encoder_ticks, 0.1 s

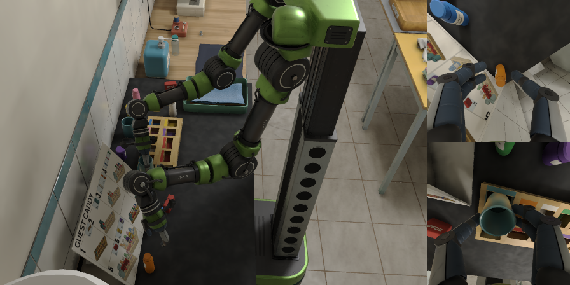R joints -29 27 60 40 -81 96, 535 112 81, 0 0 -100, 32 -95 0, 48, tips 0 -36 145, 12 30 147, -12 29 146. L joints 27 11 94 -41 -113 -87, 432 478 147, 0 -1 -100, -71 71 0, 43, tips 0 30 146, 12 -29 147, -12 -30 147. Torso joints 817. Base. Camera 234 1195 1416, 2 -67 -74, -100 -5 2
1718,2356,2727,2502,1130,3136,48,0,-36,145,12,30,147,-12,29,146,2359,2175,3118,1576,763,1063,43,0,30,146,12,-29,147,-12,-30,147,817,0,0,2048

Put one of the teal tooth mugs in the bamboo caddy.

1718,2356,2723,2502,1131,3134,34,0,-37,145,12,29,147,-12,28,146,2359,2176,3117,1576,763,1063,42,0,30,146,12,-29,147,-12,-29,147,817,0,0,2048
